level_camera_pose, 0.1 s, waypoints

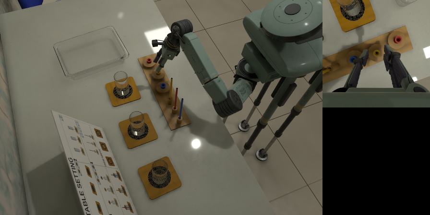R 6 1090 913, -37 93 0, 0 0 100, 41. Base. Camera 2236, 1 85 53, 100 -2 0
R501773478463593500500500600041 B500500500

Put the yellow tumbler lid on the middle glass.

R501774478463593500500500600041 B500501500
